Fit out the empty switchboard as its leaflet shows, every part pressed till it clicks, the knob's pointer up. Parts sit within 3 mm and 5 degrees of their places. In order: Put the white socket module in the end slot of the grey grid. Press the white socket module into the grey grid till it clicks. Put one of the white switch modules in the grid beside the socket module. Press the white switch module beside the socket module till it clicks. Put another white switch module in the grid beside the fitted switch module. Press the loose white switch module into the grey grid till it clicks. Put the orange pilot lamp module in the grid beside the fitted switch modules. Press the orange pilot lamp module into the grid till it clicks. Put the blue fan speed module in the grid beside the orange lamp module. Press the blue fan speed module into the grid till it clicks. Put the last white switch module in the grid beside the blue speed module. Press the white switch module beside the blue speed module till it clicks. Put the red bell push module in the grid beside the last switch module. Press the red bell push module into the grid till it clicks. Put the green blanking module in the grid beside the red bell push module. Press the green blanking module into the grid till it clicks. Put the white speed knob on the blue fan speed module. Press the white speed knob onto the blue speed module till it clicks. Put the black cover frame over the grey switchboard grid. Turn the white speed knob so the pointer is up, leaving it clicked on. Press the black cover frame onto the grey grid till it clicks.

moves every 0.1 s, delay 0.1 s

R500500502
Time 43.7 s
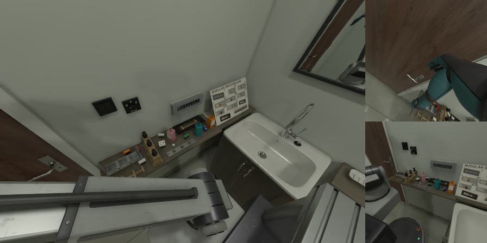C546 R339560264501600500439500579093t515490622i521603619m504605623r487605619l472601598e380523248

B496502500
B487505500
B475510500
B464515500
B456519500
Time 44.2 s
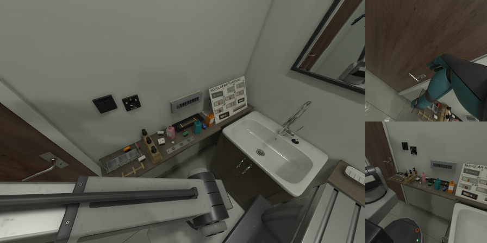C546 R339559259501600500439500579093t515490622i521603619m504605623r487605619l472601598e380522245

B452521499
B451521499
R501499503 B453519500
B459517500
B469513500
